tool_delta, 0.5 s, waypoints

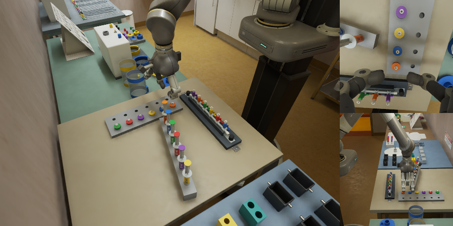R -31 487 617, 0 100 1, -51 -1 86, 40, tips 0 -34 158, 30 122 159, 0 29 160, -30 125 156. Base. Camera 599, -3 70 71, 100 4 0

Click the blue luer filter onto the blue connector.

R522503526500501474499t500502499i500504496m500501500r500500500 B500500500
